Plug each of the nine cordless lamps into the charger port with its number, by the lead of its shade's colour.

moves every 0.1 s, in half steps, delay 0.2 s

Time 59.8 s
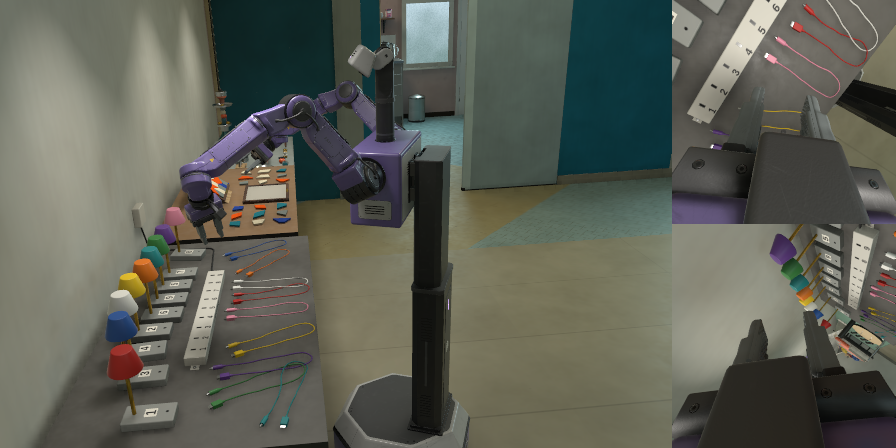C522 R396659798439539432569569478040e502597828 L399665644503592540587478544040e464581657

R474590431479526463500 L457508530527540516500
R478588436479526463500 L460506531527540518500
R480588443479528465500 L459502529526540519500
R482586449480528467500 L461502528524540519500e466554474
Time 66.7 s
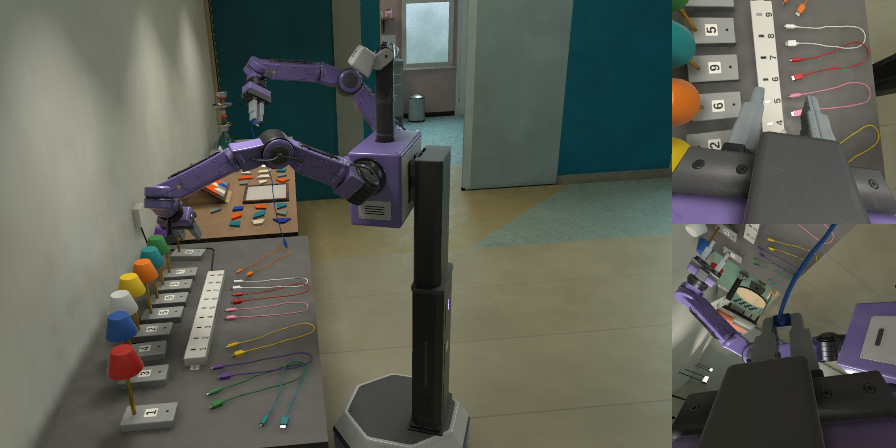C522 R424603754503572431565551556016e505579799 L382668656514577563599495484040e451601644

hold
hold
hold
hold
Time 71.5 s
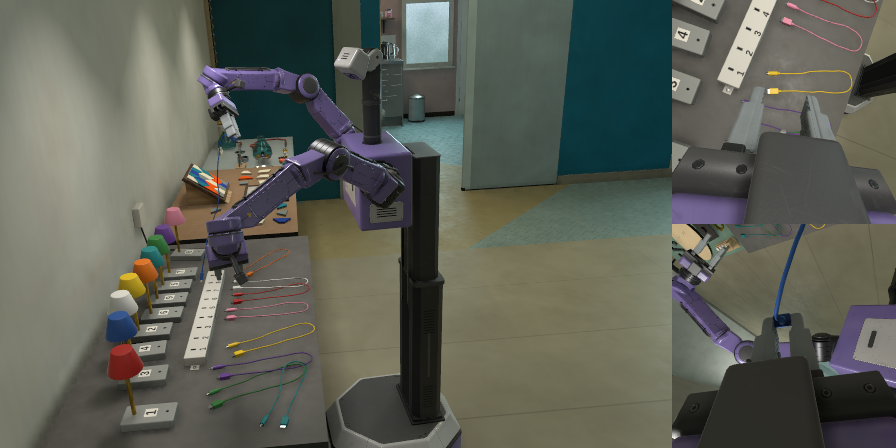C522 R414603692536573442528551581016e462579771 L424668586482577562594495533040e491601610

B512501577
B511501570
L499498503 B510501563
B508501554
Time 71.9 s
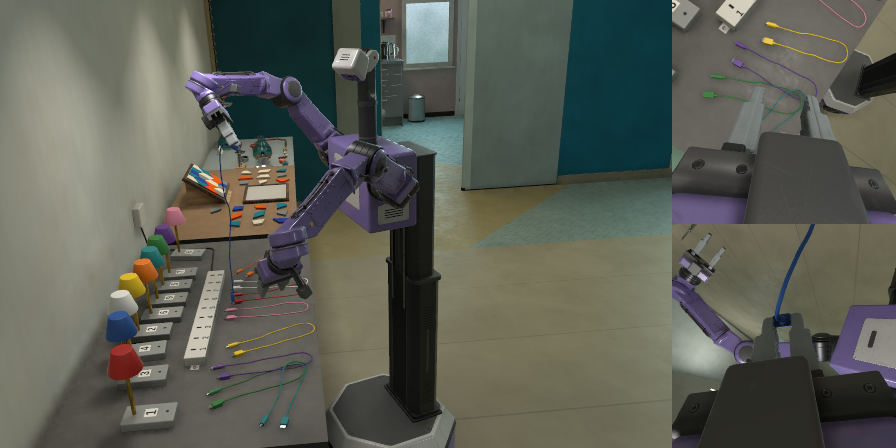C522 R421603662549573453507551586016e447579748 L457668562467577555583495556040e518601600

R499500504 B507500544
L497498503 B505500532
B504500521
R498498505 B502500510
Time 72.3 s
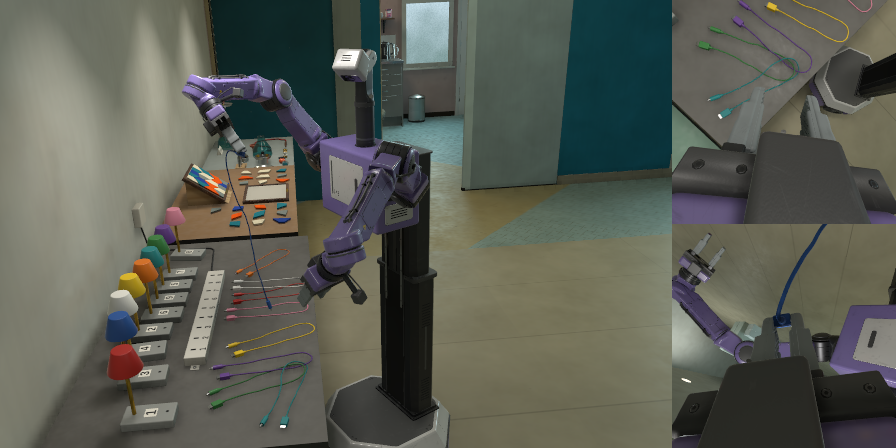C522 R428603647555573460495551586016e443579738 L477668552460577551575495566040e529601599

R496498506 L495500504
L497500503
hold
hold
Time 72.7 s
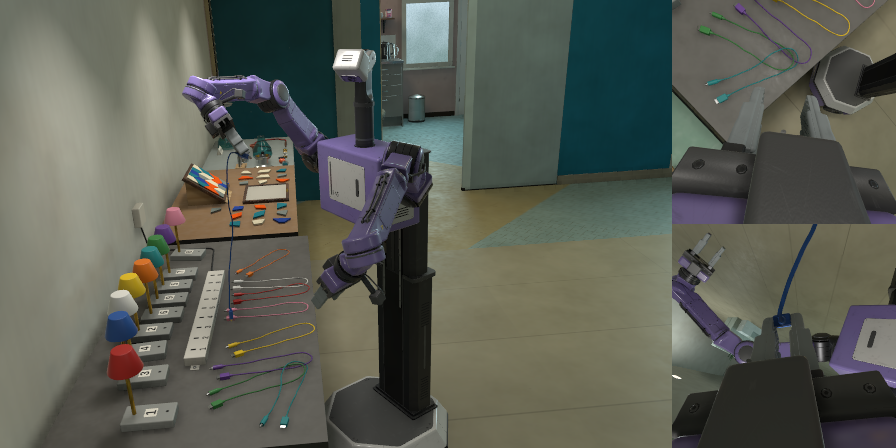C522 R430603643557573462492551585016e441579735 L483668550458577549572495570040e533601599

hold
hold
hold
hold
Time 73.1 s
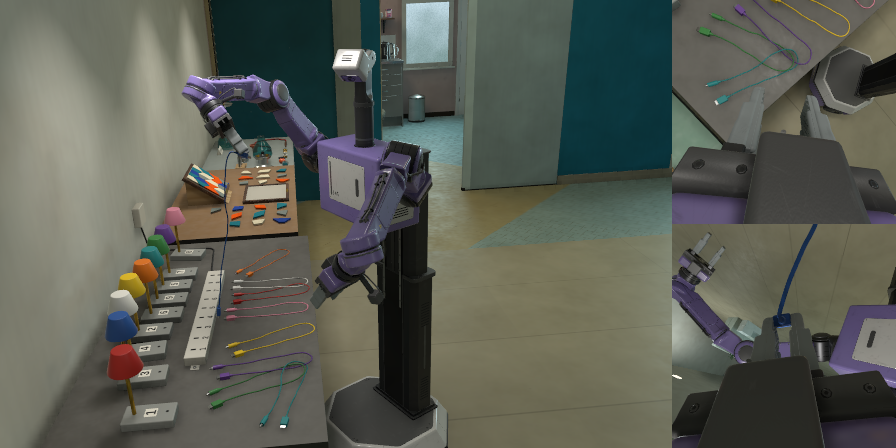C522 R430603643557573462492551585016e441579735 L482668550458577549572495569040e533601599

hold
hold
hold
hold
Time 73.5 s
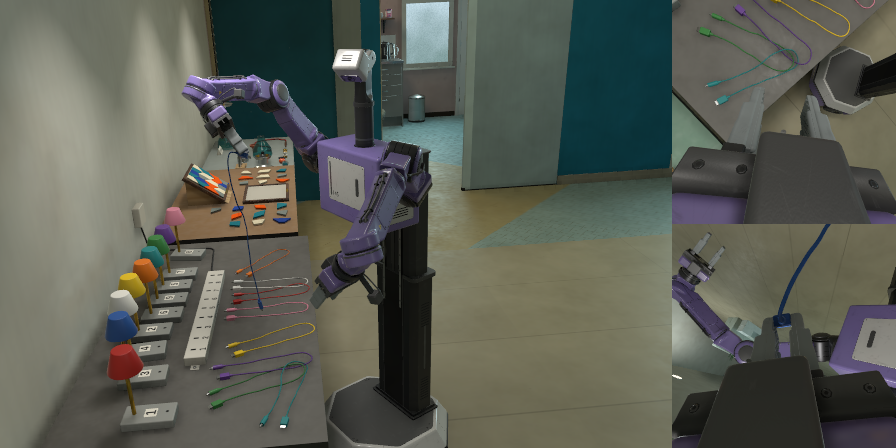C522 R430603643557573462492551585016e441579735 L482668550458577549572495569040e533601599

hold
hold
hold
hold
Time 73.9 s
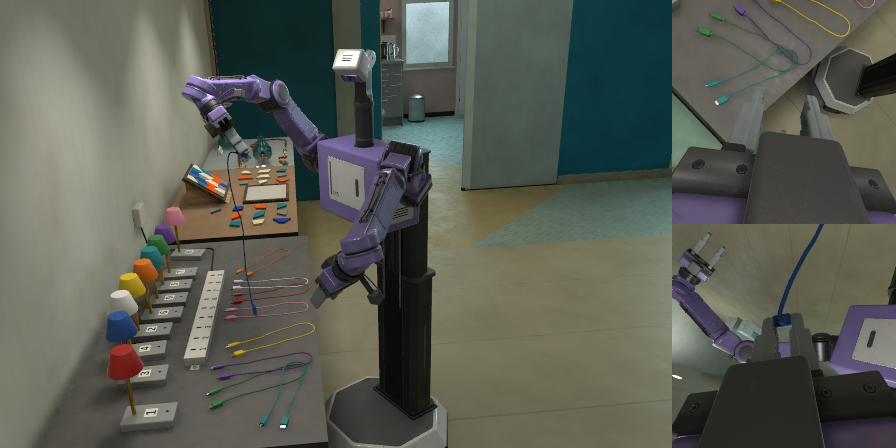C522 R430603643557573462492551585016e441579735 L482668550458577549572495569040e533601599

hold
hold
hold
hold
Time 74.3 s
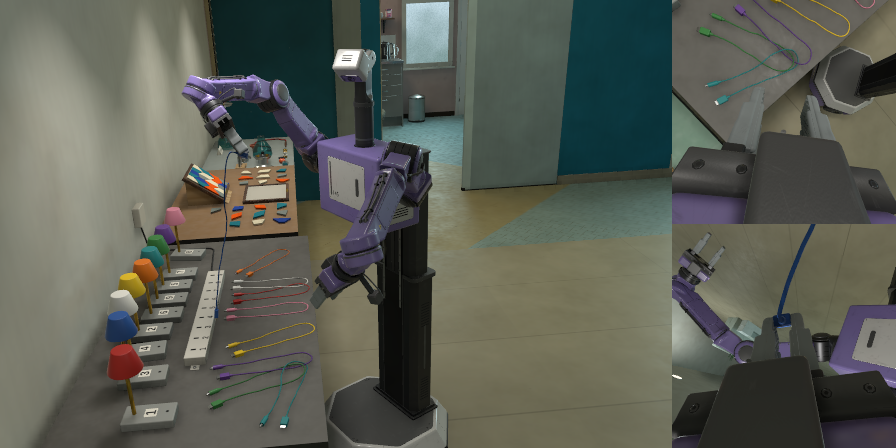C522 R430603643557573462492551585016e441579735 L482668550458577549572495569040e533601599

hold
hold
hold
hold
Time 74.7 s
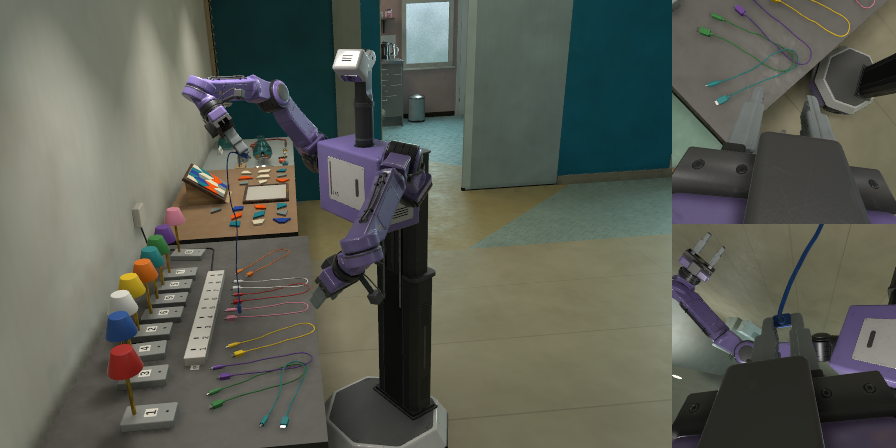C522 R430603643557573462492551585016e441579735 L482668550458577549572495569040e533601599

hold
hold
hold
hold
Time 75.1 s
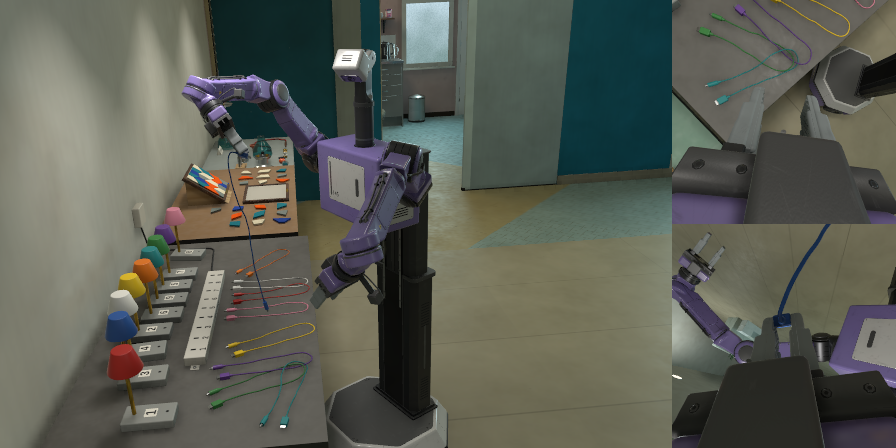C522 R430603643557573462492551585016e441579735 L482668550458577549572495569040e533601599

hold
hold
hold
hold
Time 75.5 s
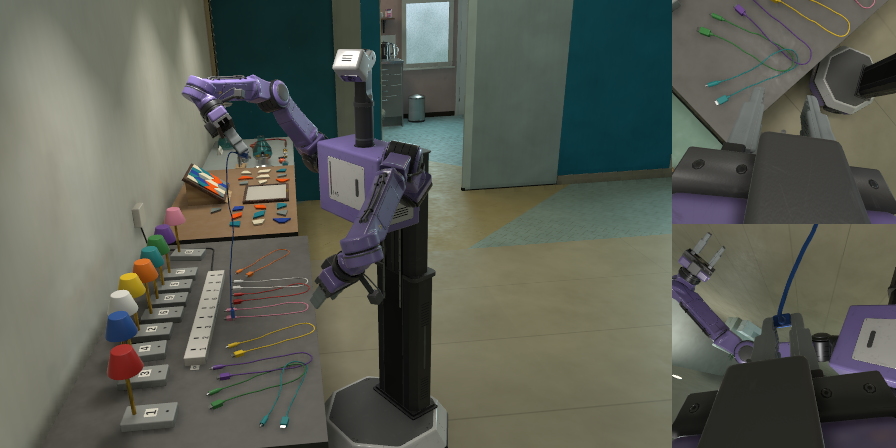C522 R430603643557573462492551585016e441579735 L482668550458577549572495569040e533601599

hold
hold
R506504504497492503500
R512512511493484509500
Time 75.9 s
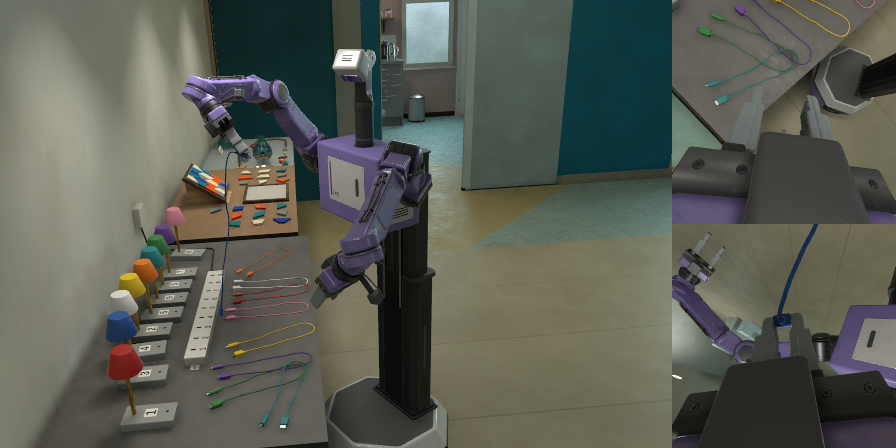C522 R430603643557573462492551585016e441579735 L482668550458577549572495569040e533601599

R516524516488474515500
R515536518485468518500
R508552516484464520500
R496566514483462523500
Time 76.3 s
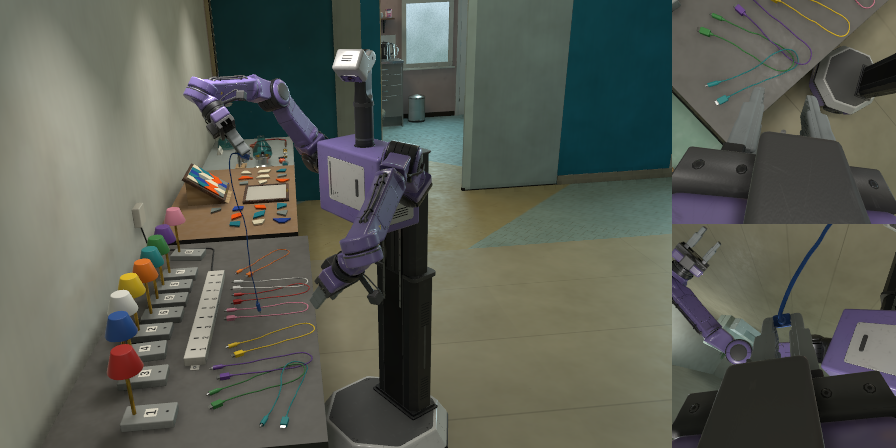C522 R431604644557574463484554583016e442578736 L482668550458577549572495569040e533601599

R482580510481464526500
R470592506482466527500
R459602504481468530500
R451610500481468530500
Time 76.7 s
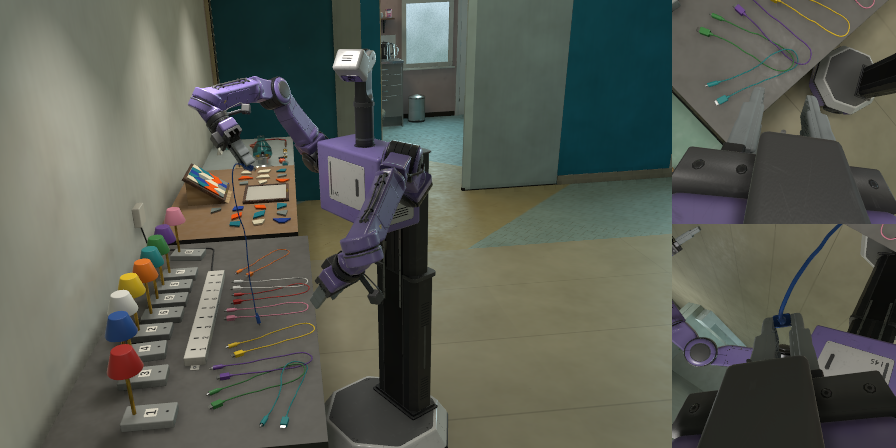C522 R431616647554578468458558570016e441577738 L482668550458577549572495569040e533601599

R442616497481468532500
R437620494481470532500e481522477
R433622491481472532500
R431622490481474532500
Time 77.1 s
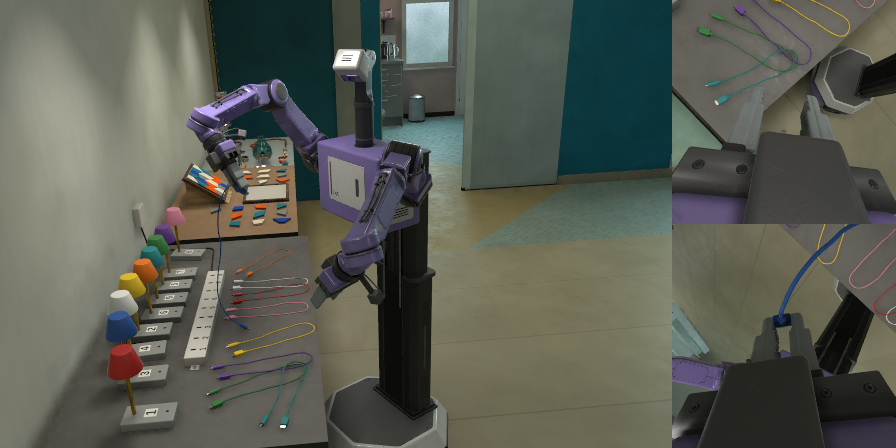C522 R423634646546583468437556554016e438580736 L482668550458577549572495569040e533601599

R431622490481474532500
R430620488482474534500
R432622486482474534500
R433620483480476534500
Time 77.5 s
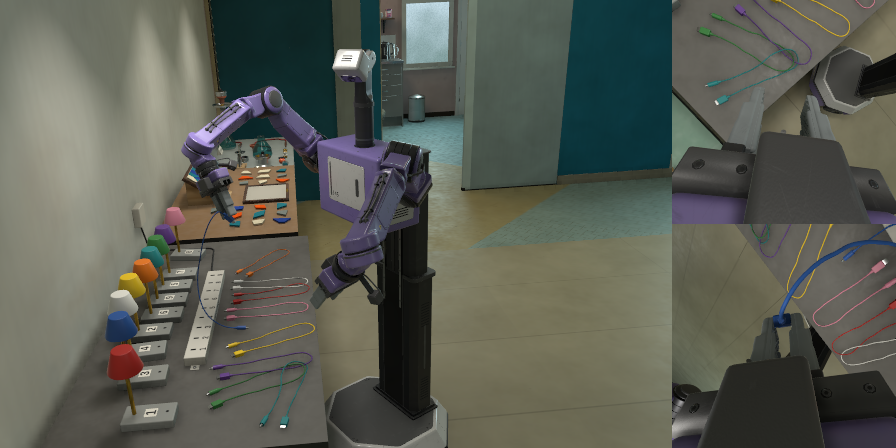C522 R412654645537587466421548537016e433586732 L482668550458577549572495569040e533601599

R435620482478476535500
R435620482478476535500
R437620482478476535500
R438620481476478534500
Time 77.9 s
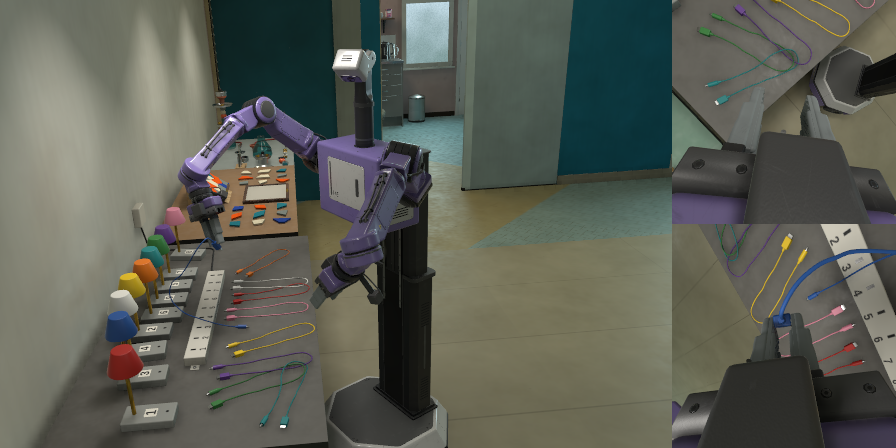C522 R401674642525588461408535520016e427594729 L482668550458577549572495569040e533601599

R442622480476478534500
R447624480478480533500
R454626482480482533500
R461626484480484528500
